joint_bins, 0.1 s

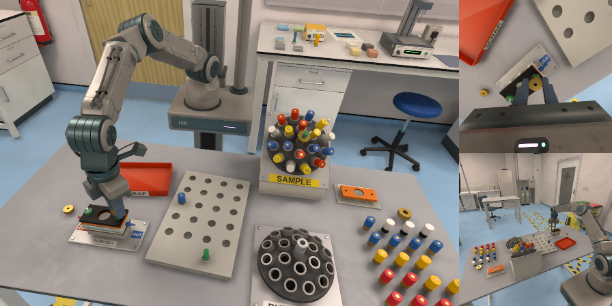R joints 23 54 29 60 -25 71 -138, 711 -103 108, 0 0 -100, 62 79 0, 25. Torso joints 517. Camera 1119 184 653, -77 -4 -63, -9 99 5

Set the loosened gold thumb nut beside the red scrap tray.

128 128 128 128 128 128 128 39 128
